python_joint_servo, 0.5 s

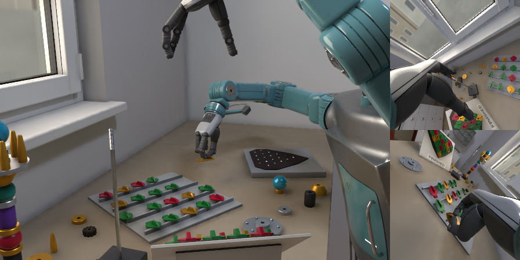R joints 108 80 -78 120 107 -55 -16, 521 -264 78, 5 12 -99, 60 79 13, 0, tips 18 36 106, 19 52 108, 7 44 67. L joints 159 16 -80 66 94 -105 52, 561 87 416, 0 0 -100, -100 0 0, 96, tips 15 12 123, 21 -106 124, 4 -106 125. Torso joints 82. Base. Camera 618 846 464, -5 -96 -26, -100 6 -1
right.servo_j([1.892, 1.400, -1.359, 2.093, 1.859, -0.966, -0.275])
right.gripper.move(0.000)
right.move_thumb(0.018, 0.036, 0.106)
right.move_index(0.019, 0.052, 0.108)
right.move_middle(0.007, 0.044, 0.067)
left.servo_j([2.768, 0.274, -1.396, 1.154, 1.637, -1.840, 0.904])
left.gripper.move(0.096)
left.move_thumb(0.015, 0.012, 0.123)
left.move_index(0.021, -0.106, 0.124)
left.move_middle(0.004, -0.106, 0.125)
torso.move(0.082)
base.move(0.000, 0.000, 0.000)

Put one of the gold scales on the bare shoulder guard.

right.servo_j([1.885, 1.780, -1.329, 2.275, 2.179, -1.129, -0.672])
right.move_thumb(0.018, 0.042, 0.103)
right.move_index(0.020, 0.047, 0.105)
right.move_middle(0.007, 0.044, 0.064)
left.servo_j([2.767, 0.275, -1.396, 1.156, 1.637, -1.839, 0.905])
